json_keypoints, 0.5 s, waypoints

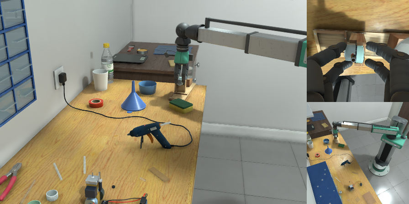R 453 -796 74, 0 0 -100, -58 -81 0, 32, tips 19 -27 146, 18 21 146, -18 21 145, -18 -19 145. Camera 1182 676 644, -34 -86 -39, -93 36 1
{"arm": {"points": [452.6, -795.8, 193.8, 468.2, -775.0, 73.8, 437.8, -817.3, 73.8], "thumb": [18.8, -26.6, 146.4], "index": [18.4, 21.4, 145.6], "middle": [-18.4, 21.2, 145.3], "ring": [-18.4, -18.7, 144.9]}}

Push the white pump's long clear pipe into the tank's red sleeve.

{"arm": {"points": [452.6, -796.0, 193.8, 467.5, -774.6, 73.8, 437.5, -816.8, 73.7], "thumb": [19.0, -27.4, 146.1], "index": [18.4, 20.2, 144.5], "middle": [-18.4, 24.2, 145.6], "ring": [-18.4, -20.5, 145.6]}}
